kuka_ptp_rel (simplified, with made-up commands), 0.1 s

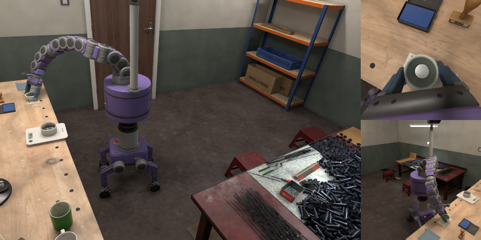R joints -16 23 29 11 15 19 81, 683 -118 291, 32 38 -87, 77 -64 0, 80. Torso joints 90. Base. Camera 156 1745 1241, -27 -80 -53, -96 26 10

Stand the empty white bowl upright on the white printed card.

PTP_REL {A1 0.03, A2 0.12, A3 -0.01, A4 -0.01, A5 0.39, A6 -0.03, A7 -0.32}
GRIP(65.8)
